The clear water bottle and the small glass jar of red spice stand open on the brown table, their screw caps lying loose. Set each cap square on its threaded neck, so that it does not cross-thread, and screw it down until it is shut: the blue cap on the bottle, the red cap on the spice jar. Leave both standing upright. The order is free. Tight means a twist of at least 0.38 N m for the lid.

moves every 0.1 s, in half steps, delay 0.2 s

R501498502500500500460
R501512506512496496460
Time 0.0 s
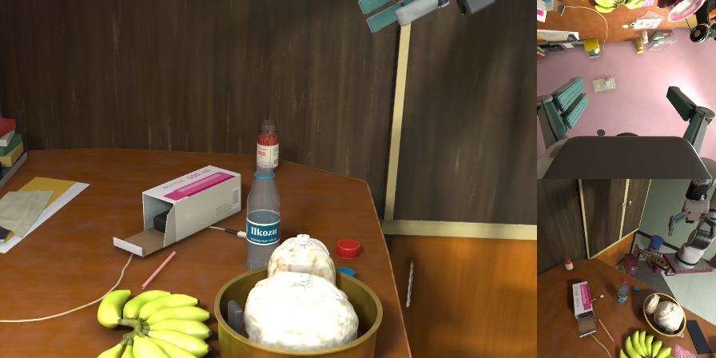C523 R537552499413543476517482403120e669495488

R499534512529488492460e476492501
R496548518543482487460e466490508
R495554525554478484472e460488505
R495556530562474482500e457488504
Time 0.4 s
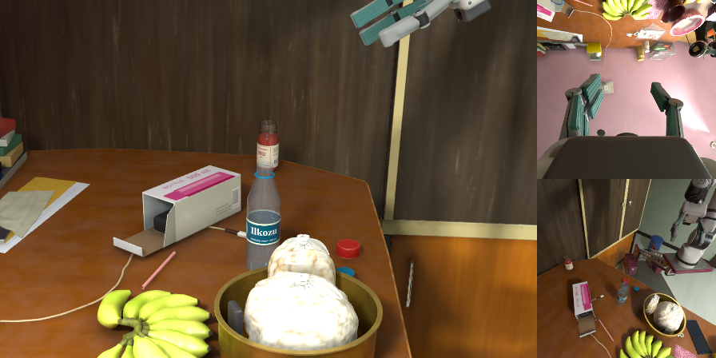C523 R536559501418553479524499403063e664494488

R494552532565472483500e455488496
R493548535568468483500
R493548535568466483500
R494546537571462484500
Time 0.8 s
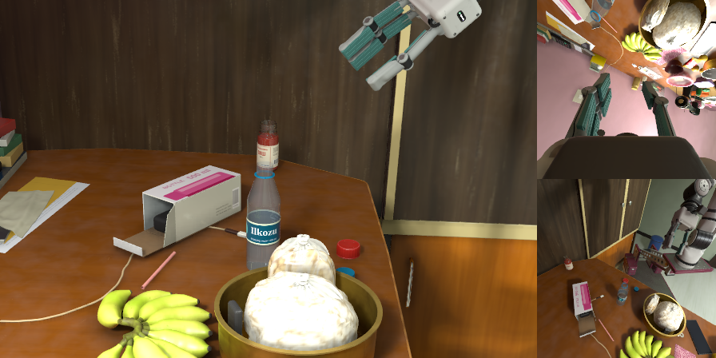C523 R535569507427568491543535417051e657492489

R494544537569460485500
R493546535569456485500
R493548535569454485500
R494540528556460487500
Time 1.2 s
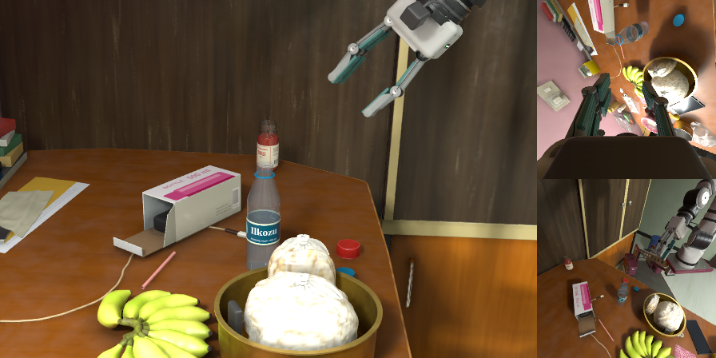C523 R533581515437577512571563468051e642489483

R497528517537472490500
R500520513526478494500
R499518512521478494500
R497518513521478494500
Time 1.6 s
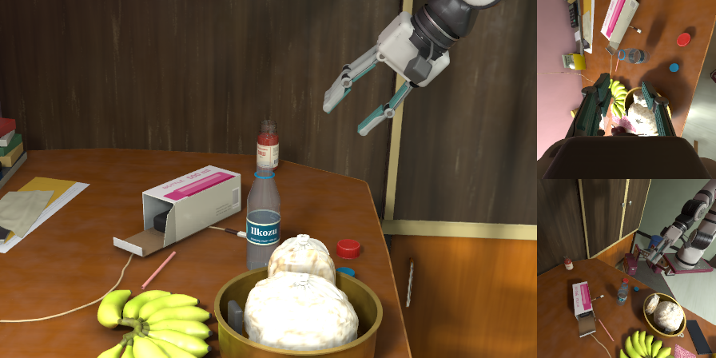C523 R532589520439576522579561508051e634488481

R499518512521480492500
R499512507513486495500
R500508504507490496500
R500506504504490495500
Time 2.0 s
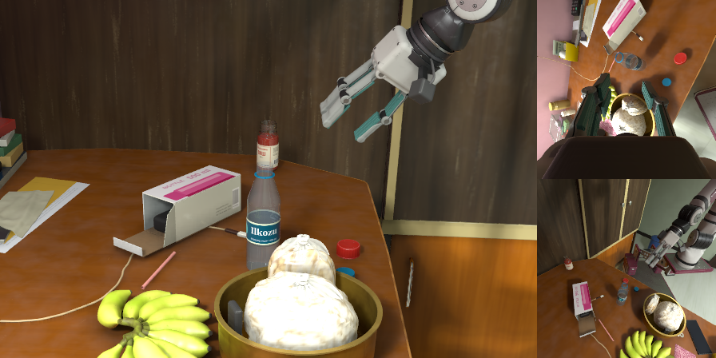C523 R531593522440576524579554528051e629488481

R500506504505490497500
R499506503505492497500
R501506502504492495500
R502506504504492495500
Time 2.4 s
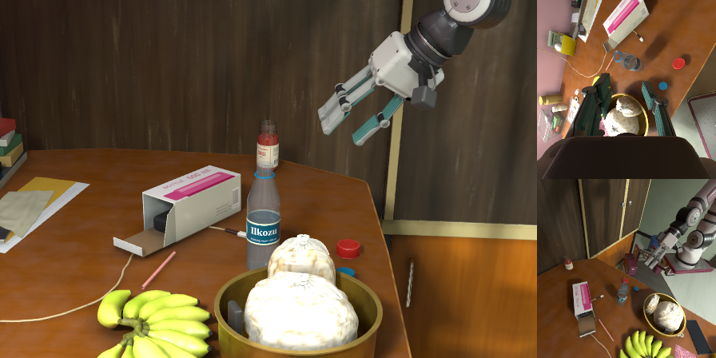C523 R531595522440577523578551535051e628489483

R502506504505492497500
R502504504505492497500
R502504504504492495500
R502506504504490495500
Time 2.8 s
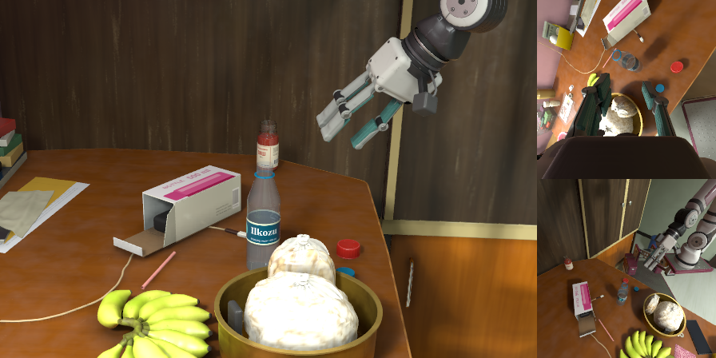C523 R531597523441577522577547542051e627489485

R499506503505490497500
R500504504505492497500
R501504502507492496500
R502508504508488494500
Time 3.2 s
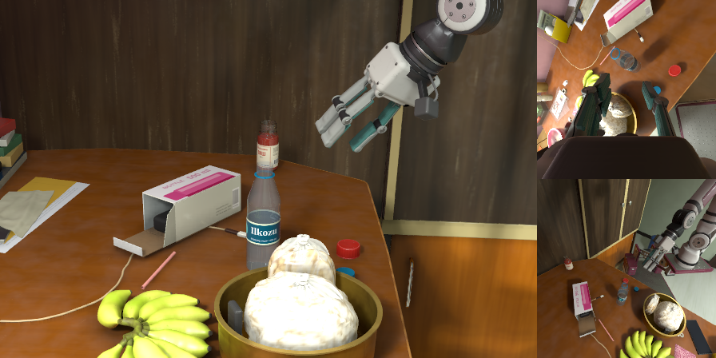C523 R530599524442579521575543550051e625489488

R501526506512468485500
R501544511518450473500e473516570
R501552511518442469500e467522580
R501554511517440467500e463528582
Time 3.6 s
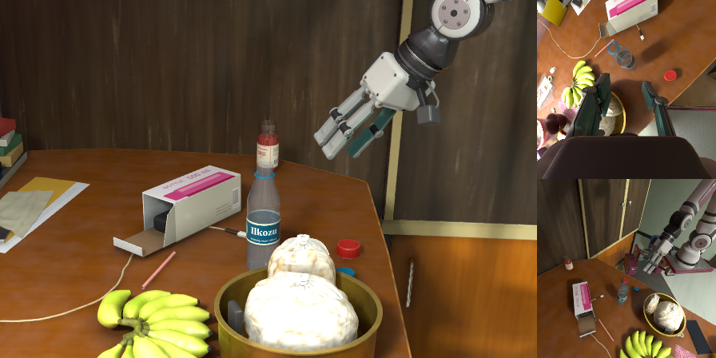C523 R530605525447583516566529569051e621491495

R502552508512442467500
R503552505510444466500e466542587
R502550504508446467500
R503552505507446465500e457556587
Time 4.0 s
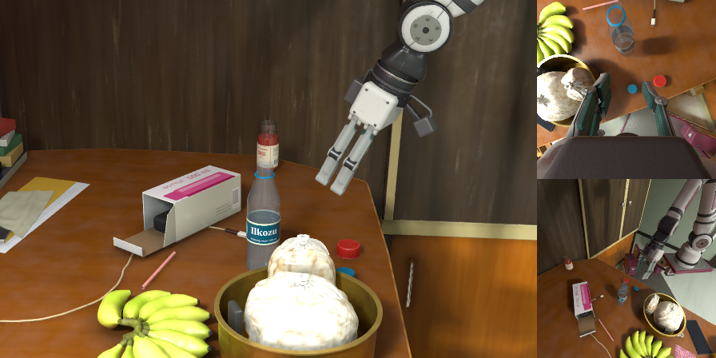C523 R530617526465594504533508594051e614498514

R504554503505448466500e455564583
R504554503504450469500e449564567
R503550501503456474500e449558550
R503542501503468480500e462554544
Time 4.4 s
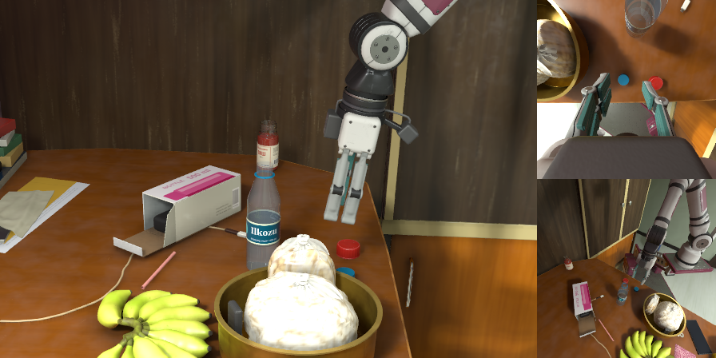C523 R531629527487599500498500600051e606508528

R503524501503482487500
R502504499501494497500
hold
hold
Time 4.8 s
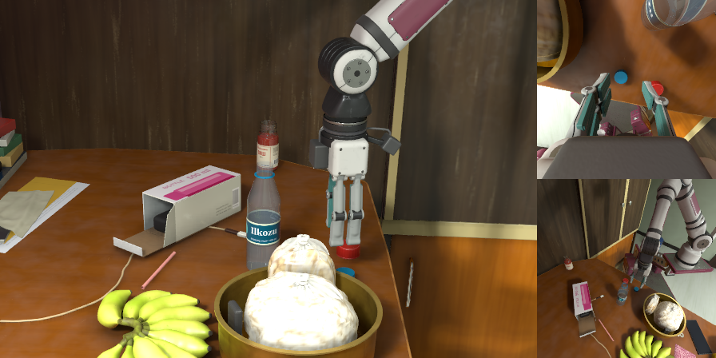C523 R531637527500600500478500597051e598520538

hold
hold
R504494500
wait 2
R502496499
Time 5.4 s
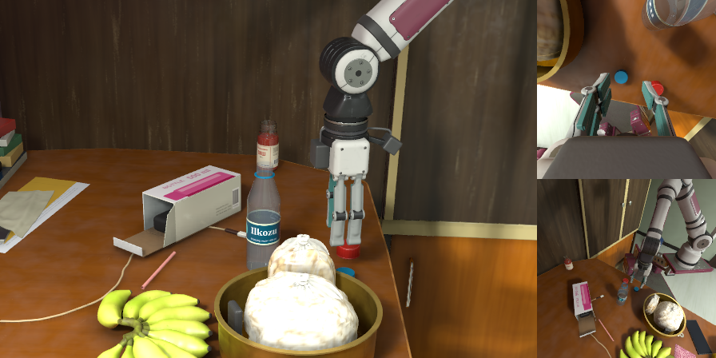C523 R531636527500600500478500598051e598519537

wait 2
R506514495
R511534490
R511544490e482526518
R512546492e485536528
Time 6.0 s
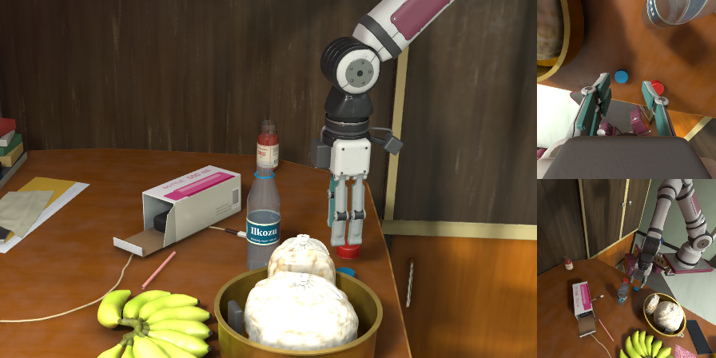C523 R532639526500600500478500597051e597520538

R508544494500500500500e489542530
R504538495e489540528
R502528499e490530521
R503520501
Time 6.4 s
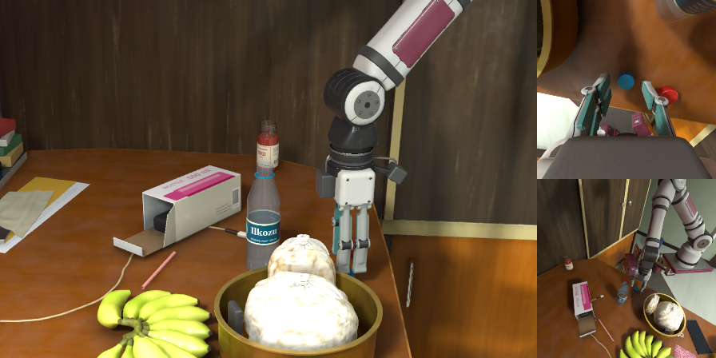C523 R533649525500600500478500598051e594529544

R502510499
hold
hold
hold
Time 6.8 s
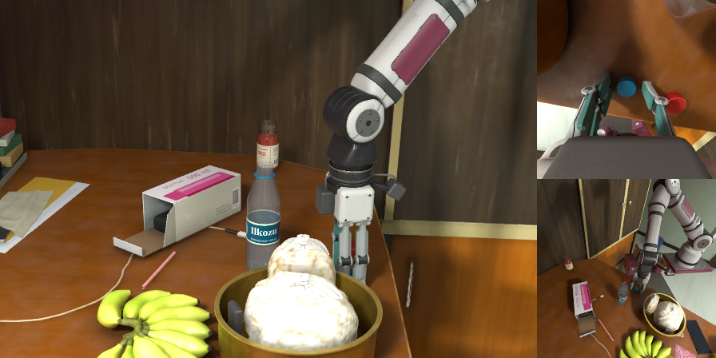C523 R533654524500600500478500598051e593531546

R503496501500500500469
hold
hold
hold
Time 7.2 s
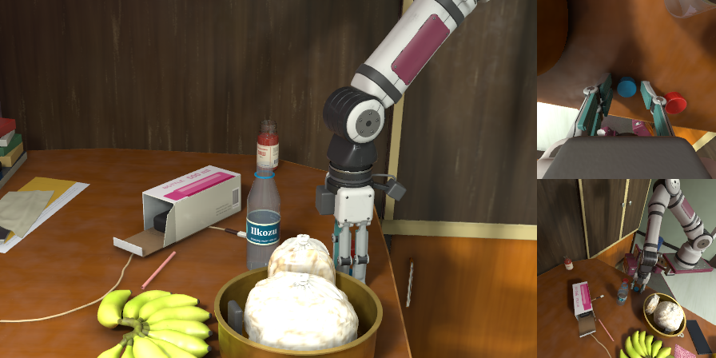C523 R534654525500600500478500598038e593531546

hold
hold
R497482499505490504500
R493454499513472509500
R488434499521458514500
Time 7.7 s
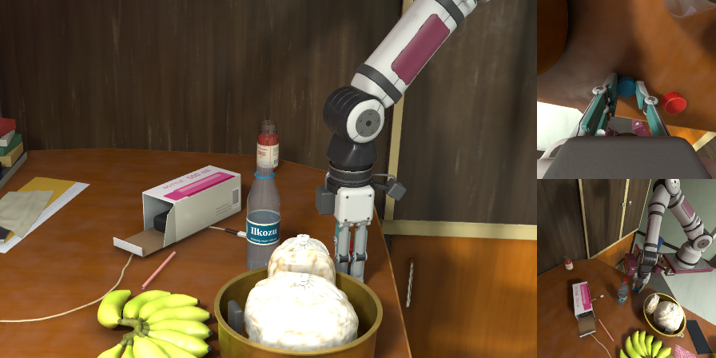C523 R534654525500600500478500598029e593531546

R484428499524446517500
R481426498529438517500
R480426497531434516500
R475424495531430509500
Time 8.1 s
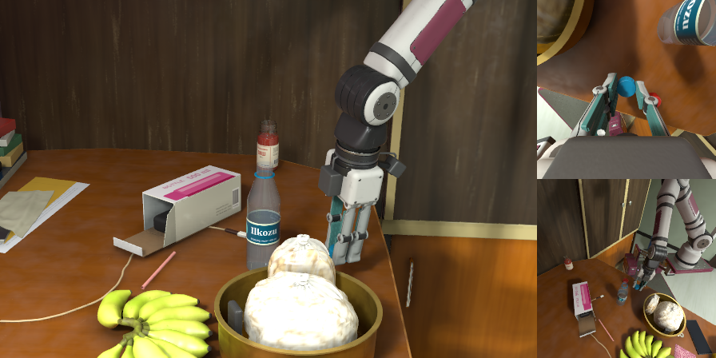C523 R530640524486598514446481582029e599517536

R472424494533426499500e523460457
R468422494534422487500
R465422493535424476500
R461426493535430467500
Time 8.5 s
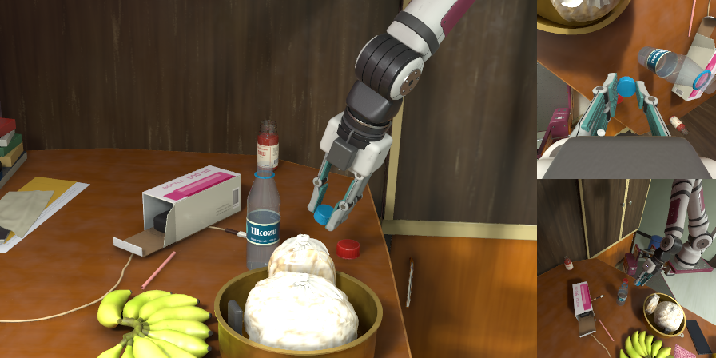C523 R525626523473593525417464543029e604510529

R455428491536436461500
R450440494533444463500
R447458498528456472500
R458478501520472486500
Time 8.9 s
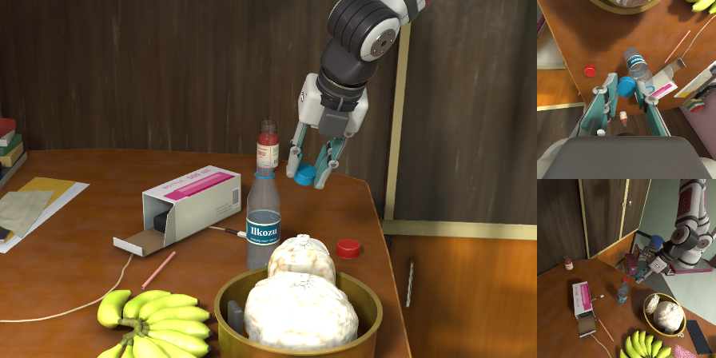C523 R516610522478591535403483484029e601508525

R480490501511488495500
hold
hold
hold
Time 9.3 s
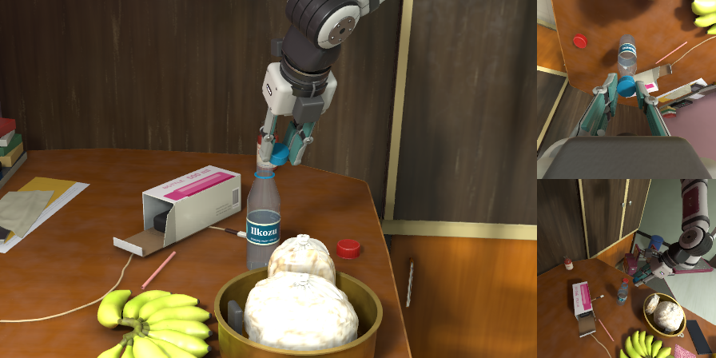C523 R507604521482588544408501461029e592512524

hold
R494504514498498501500
R488512529
R486518534
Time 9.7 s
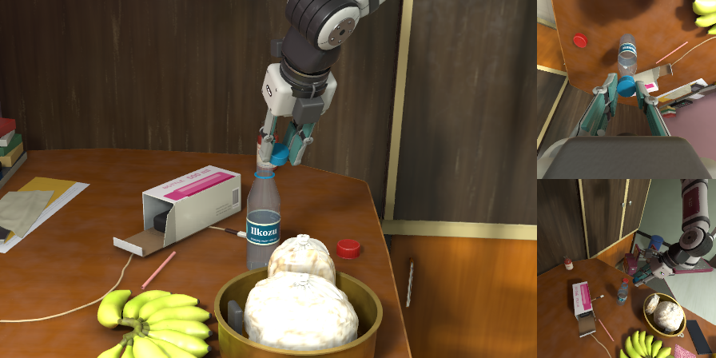C523 R507604522482588545408501461029e592512524

R487518531
R491516522501500502500
R496508513
R498502510497500499500
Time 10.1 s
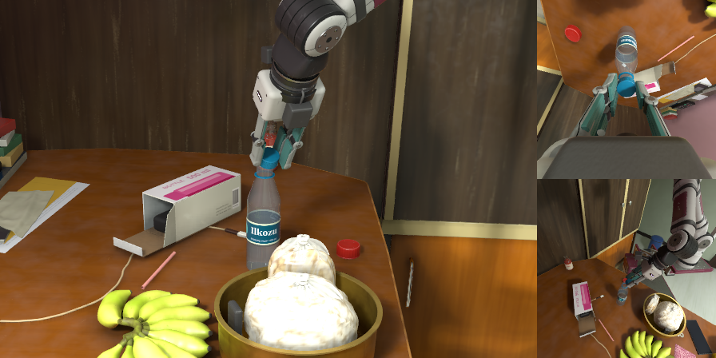C523 R504609529481588544408500460029e590516528

R498498510491500496500
R498498510480500492500
R498498510470500489500
R498498510466500486500
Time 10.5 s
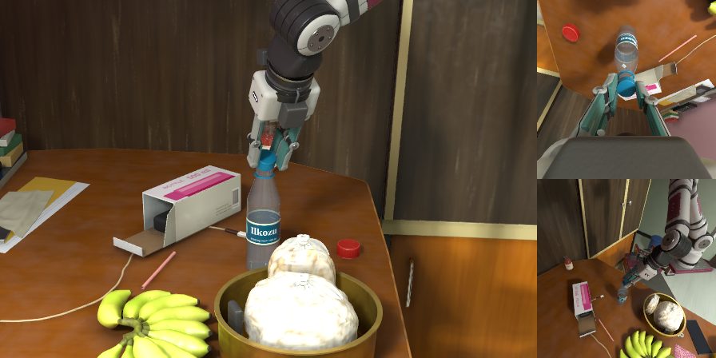C523 R503610531483590539408500460029e590518530

R497500508466500486500
R499500507465500484500
R501502506466500486500
R501506502478500491500
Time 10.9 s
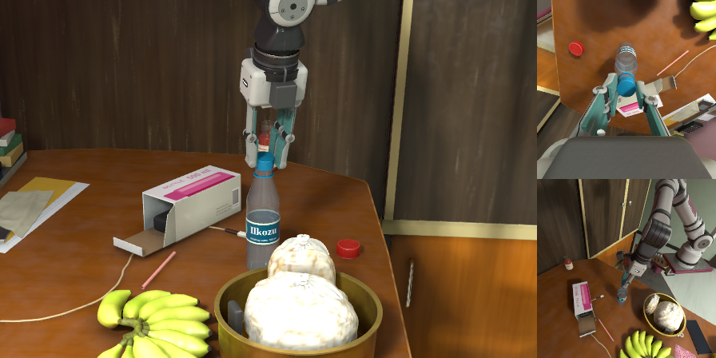C523 R502611533495599512408500461029e589529541

R503510496488500495500
hold
R504502495
hold
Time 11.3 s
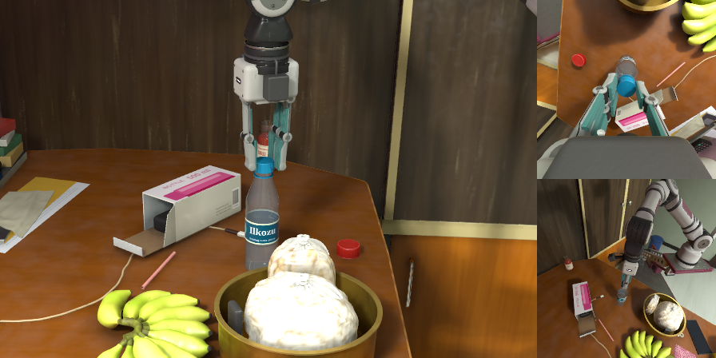C523 R502612533500600500408500461029e588534545

hold
R504506500497504499500
R504510500497510499500
R504514500499526498500
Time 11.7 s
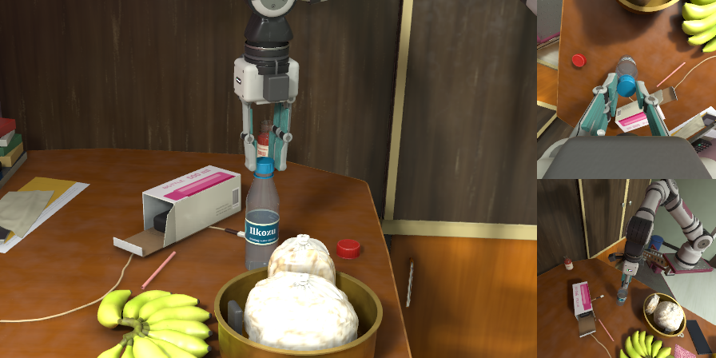C523 R502612533499600501408500461029e588534544

R504516498499546498500
R506518499499572498500e494486483
R506518499499596498500e493478477
R505518497499606498500e491480478
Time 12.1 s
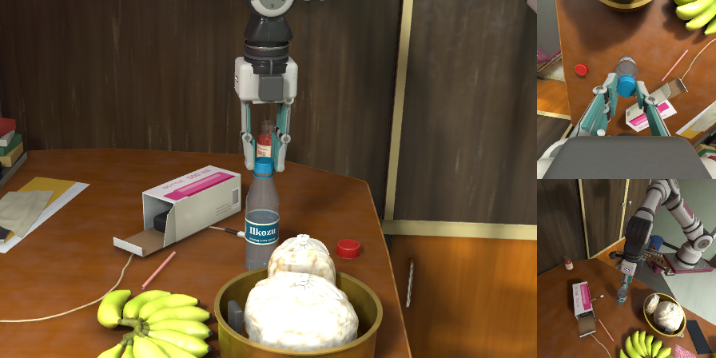C523 R502612534499600500400499495029e587532542

R504518500499608498500e490482476
R506518499499608498500e489482474
R506518499499606498500e490484476
R506518499499608498500e492494488
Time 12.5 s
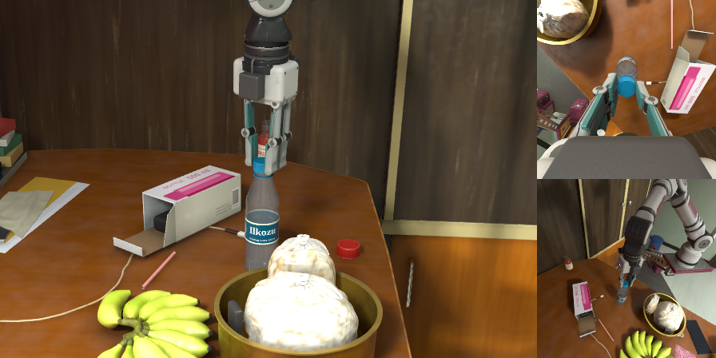C523 R501612534499600500420500560029e586527538

R506518499501608497500e495506503
R506518499499608498500e494508505
R506518499499608498500e495506503
R506518499498608496500e494510505
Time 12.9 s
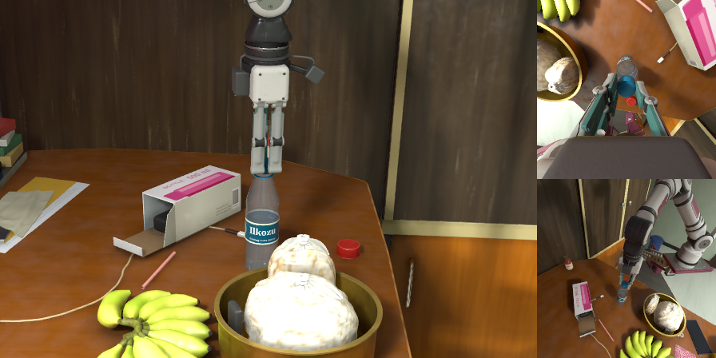C523 R501612534499600500488500599029e586524534

R506518499498608496500e495508503
R506518499499610498500e496508505
R507518496501608497500e497510508
R508520498499608498500e495506503
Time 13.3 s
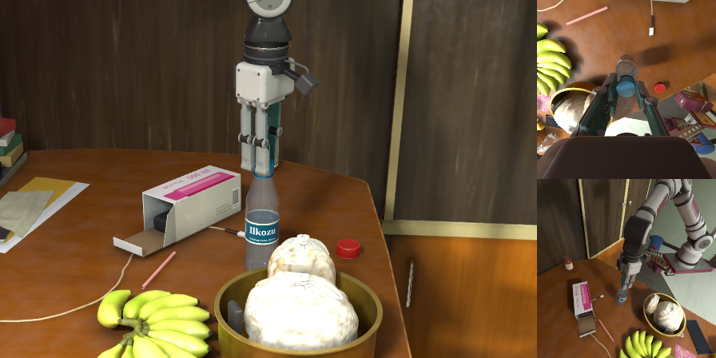C523 R502612534499600500571501570029e586524534

R508520498499608498500e495506503
R508522498498610496500e495512507
R508524498498606496500e493508504
R508524498498606496500e494510505
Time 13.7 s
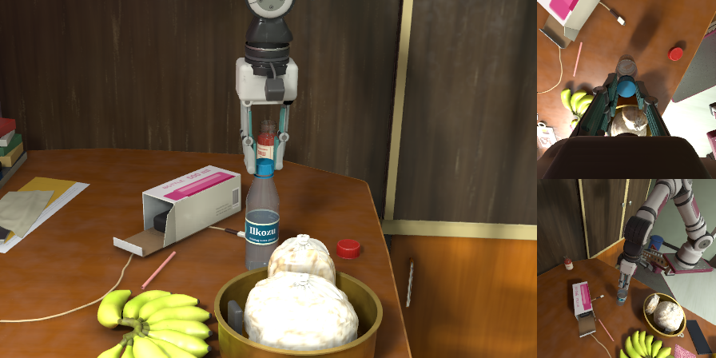C523 R502613534499600500600501496029e586524534

R507524496500604496500e491506500
R507524496500584496500
R507522496498558496500
R505514497499532498500
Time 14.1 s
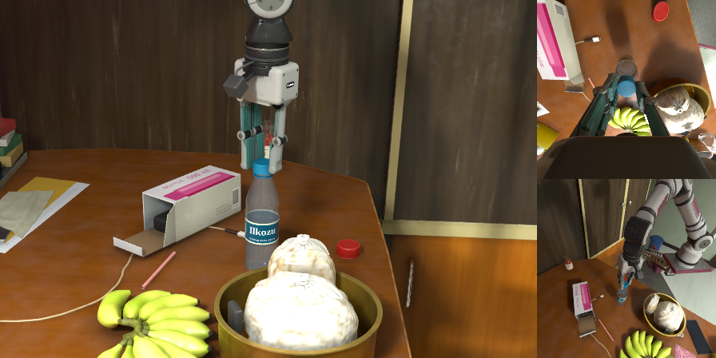C523 R502613534499600500576501435029e585524533

R504504498
R504502498
hold
hold
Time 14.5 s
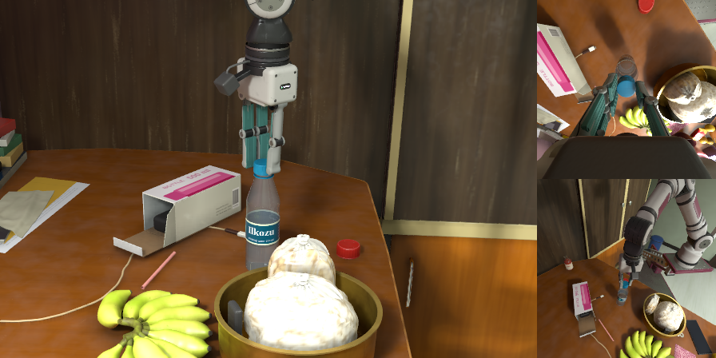C523 R502613534499600500562500422029e585522531

R504502498500500500511
hold
hold
hold
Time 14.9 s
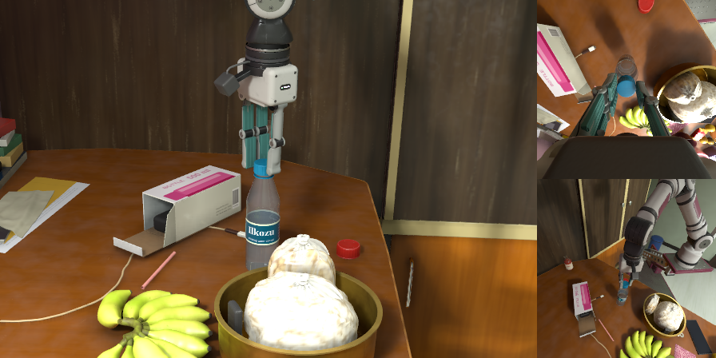C523 R502613533499600500562500422040e585522531

R503484501500480500500
R500464500500442500500
R500462500500438500500
R500478500500468500500
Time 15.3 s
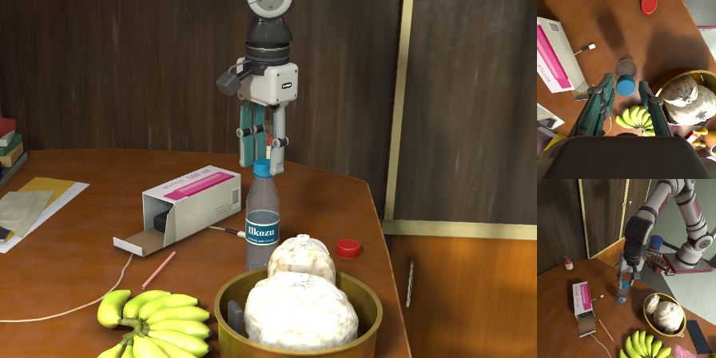C523 R502611534499600500571500430040e585522532

R502494499500492500500
hold
hold
R503496501500502500472
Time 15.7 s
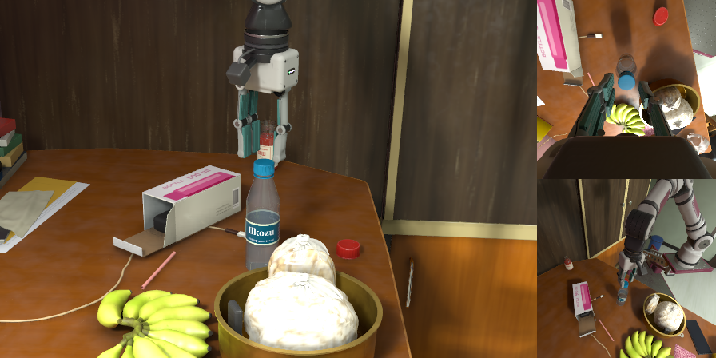C523 R502608533500600500586500448040e587523533

hold
hold
hold
R502504499
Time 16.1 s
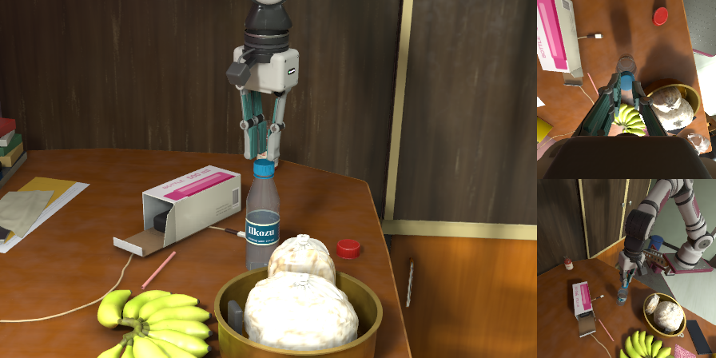C523 R502608533500600500585500448011e587523533

R502516499
R503524501
R504524500499504498500
R507530501498512496500
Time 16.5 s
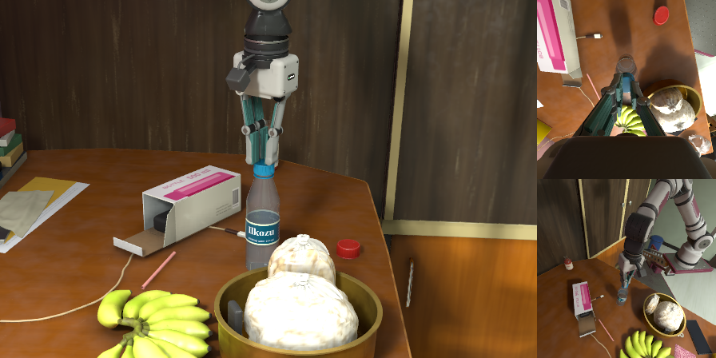C523 R502610533500600500585500447012e586523534

R507534501498524496500
R507538501498532496500
R507540501500536496500
R507542501500530496500
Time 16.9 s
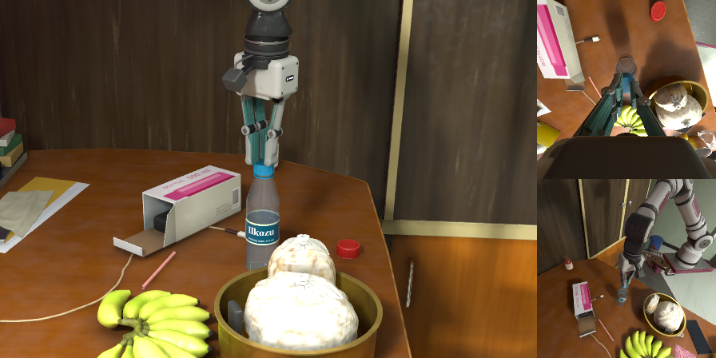C523 R502610533500600500578500438012e586523533

hold
R507542501498506496500
hold
hold
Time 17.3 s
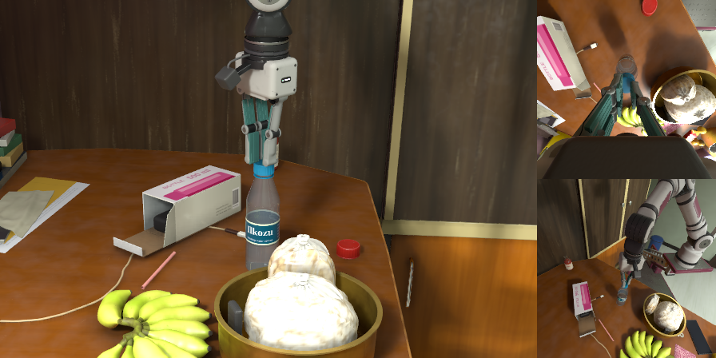C523 R502610533499600500568500427012e585522532

R509544500497518495500
R509546500497530495500
R509548500497536495500
R509550500497538495500
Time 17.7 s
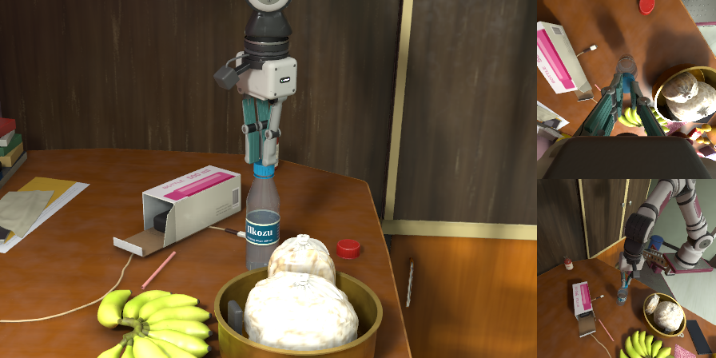C523 R502610534500600500560500420012e585522531

R509550500497540495500
R498500501500490500500
hold
hold
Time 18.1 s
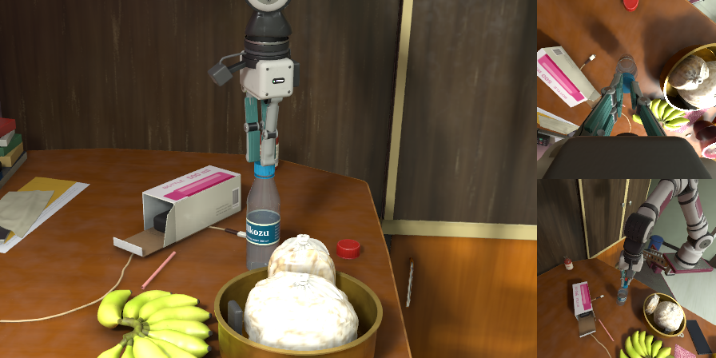C523 R502610534500600500543500410012e584521529

R504500498
hold
R502498499
R502490499
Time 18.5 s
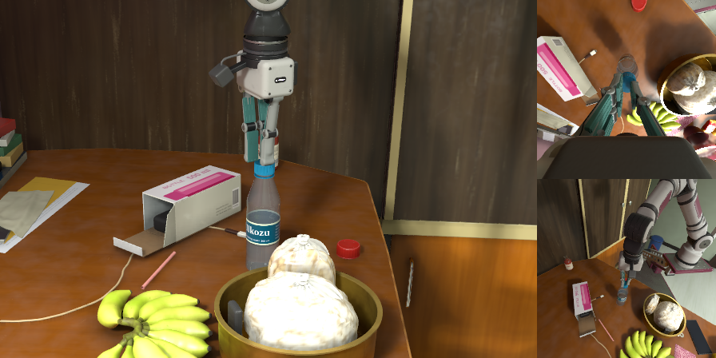C523 R501610534500600500552500415012e585521530

R504482498
hold
R502492499
hold
